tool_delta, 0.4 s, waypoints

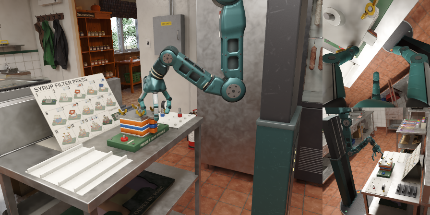R -35 301 982, 0 100 0, 89 0 -45, 91, tips 0 -55 153, 46 27 153, -46 27 153. Base. Camera 435, -1 27 96, 100 4 0

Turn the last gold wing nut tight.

R468484500500500500499t500502500i500500500m499500500 B500500500
